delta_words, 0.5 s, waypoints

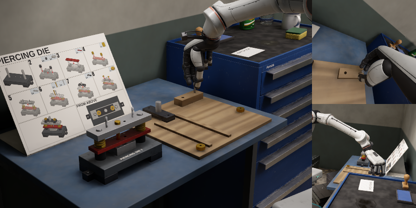R 134 564 1602, 1 100 0, -32 0 95, 22, tips 22 45 177, 34 89 178, 8 88 178, -14 57 94, -30 55 85. Base. Camera 645, 0 38 93, 100 1 0

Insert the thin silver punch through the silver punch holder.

R right 0 tipaway 0 close 11t500506500i500493500m500493500r500500500l500500500 B500500500
